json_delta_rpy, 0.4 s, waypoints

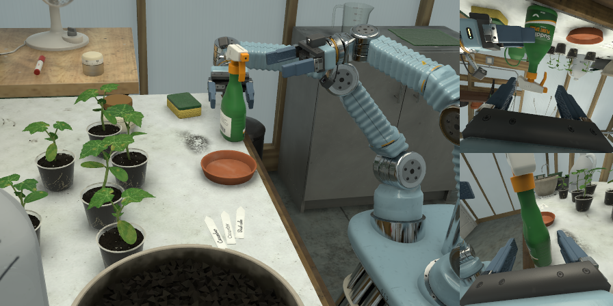R 599 -135 936, 11 97 -22, 99 -12 0, 81. L 499 -104 1039, 97 14 -17, -15 99 0, 80. Camera 855 989 1419, -20 -86 -48, -98 20 5

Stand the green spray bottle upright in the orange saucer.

{"right": {"position": {"x": 5.4, "y": 40.5, "z": -8.9}, "rotation": {"roll": -0.1, "pitch": 0.0, "yaw": -0.1}}, "left": {"position": {"x": 0.0, "y": 0.2, "z": 0.0}, "rotation": {"roll": 0.0, "pitch": 0.8, "yaw": -0.1}}}
